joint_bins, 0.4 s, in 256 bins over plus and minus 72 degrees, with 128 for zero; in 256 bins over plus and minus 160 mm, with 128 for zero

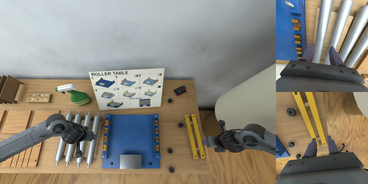R joints 49 80 -102 119 -44 -28 -63, 230 -390 118, 0 0 -100, 0 -100 0, 36. L joints 25 61 -70 114 -62 -40 123, 260 286 92, 0 0 -100, 7 100 0, 52. Torso joints 658. Base. Head 0 69. Camera 216 0 915, 36 0 -93, 0 -100 0

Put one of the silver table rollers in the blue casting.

128 128 128 128 128 128 128 99 126 125 126 125 132 125 125 140 128 128 128 128 128 128
